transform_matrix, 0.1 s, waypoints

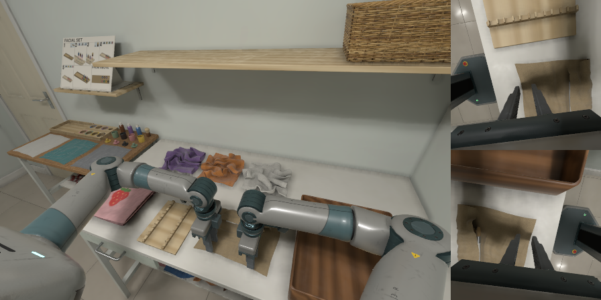R 484 -90 837, 1 0 -100, -100 1 -1, 32. L 493 62 837, 1 0 -100, 100 -2 1, 32. Base. Camera 101 -190 1533, 77 33 -54, 36 -93 -7
right matrix: -0.011 -1.000 0.013 0.484 -1.000 0.012 0.004 -0.090 -0.004 -0.013 -1.000 0.837; gripper: 0.032
left matrix: 0.018 1.000 0.011 0.493 1.000 -0.018 -0.004 0.062 -0.004 0.012 -1.000 0.837; gripper: 0.032
base: 0.000 0.000 0.000

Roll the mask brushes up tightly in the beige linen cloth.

right matrix: -0.011 -1.000 0.012 0.483 -1.000 0.011 0.005 -0.090 -0.005 -0.011 -1.000 0.831
left matrix: 0.017 1.000 0.011 0.493 1.000 -0.017 -0.004 0.062 -0.004 0.011 -1.000 0.830
